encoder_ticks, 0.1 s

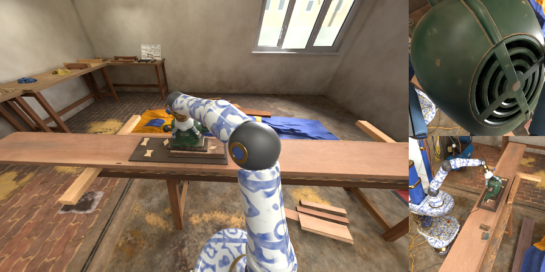R joints -16 25 23 78 -33 58 110, 602 255 227, 50 -3 -87, 41 -87 26, 140, tips 0 -79 146, 74 42 142, -60 34 148. Torso joints 355. Base. Head 1 39. Camera 25 152 661, 77 2 -63, 2 -100 0
1864,2335,2310,2940,1672,2704,3294,140,0,-79,146,74,42,142,-60,34,148,355,0,0,2048,2064,2494

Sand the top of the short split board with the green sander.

1828,2356,2304,2910,1651,2713,3322,125,-3,-46,151,20,10,147,-10,18,144,355,0,0,2047,2062,2494
